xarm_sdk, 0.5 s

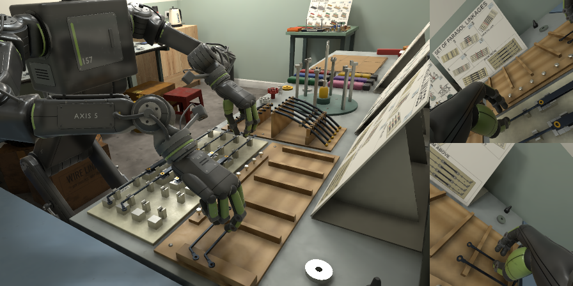R 669 -234 45, 8 0 -100, 100 0 8, 14, tips 15 32 124, 24 62 125, 7 61 125, -10 40 66, -21 39 59. L 523 87 67, 8 1 -100, -100 -5 -8, 14, tips 15 -32 124, 24 -62 126, 6 -61 125, -10 -40 66, -21 -39 59. Base. Camera 934 -618 420, -52 74 -43, 83 56 -6
right.set_servo_cartesian([668.6, -233.9, 45.4, 175.2, 0.0, 90.0])
right.set_gripper_position(126)
right.move_thumb(14.9, 32.2, 124.3)
right.move_index(23.7, 61.5, 125.1)
right.move_middle(6.6, 61.2, 125.1)
right.move_ring(-9.8, 40.0, 66.1)
right.move_little(-21.5, 39.3, 59.2)
left.set_servo_cartesian([523.4, 87.4, 66.7, -175.2, 0.1, -87.0])
left.set_gripper_position(125)
left.move_thumb(15.2, -32.3, 124.4)
left.move_index(23.6, -61.6, 125.5)
left.move_middle(6.5, -61.2, 125.1)
left.move_ring(-9.9, -39.8, 65.5)
left.move_little(-21.3, -38.8, 59.3)
base.move(0.0, 0.0, 0.0)

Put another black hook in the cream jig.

right.set_servo_cartesian([668.3, -234.1, 24.9, 175.1, 0.1, 90.0])
right.set_gripper_position(128)
right.move_thumb(14.8, 32.3, 124.3)
right.move_middle(6.6, 61.5, 125.2)
right.move_little(-20.8, 39.3, 58.8)
left.set_servo_cartesian([523.7, 87.5, 66.5, -175.2, 0.1, -87.0])
left.move_thumb(15.4, -32.1, 124.4)
left.move_index(24.2, -61.7, 125.6)
left.move_middle(6.5, -61.8, 125.4)
left.move_ring(-9.9, -39.9, 65.7)
left.move_little(-21.1, -38.9, 58.9)
base.move(0.0, -0.1, 0.0)
